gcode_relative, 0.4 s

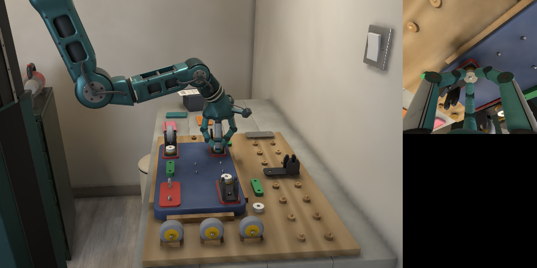R 463 163 876, 0 0 -100, -85 -53 0, 19, tips 0 -16 150, 17 10 151, -15 9 151. Base. Camera 496 -789 1323, -8 91 -40, 100 8 -1

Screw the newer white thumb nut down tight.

G91 G1 X0.0 Y0.0 Z0.0 A0.0 B0.0 C0.0 S22.3
M100 (thumb) 0.0 -25.6 14.0
M100 (index) 33.1 19.6 23.8
M100 (middle) -34.0 18.4 25.1
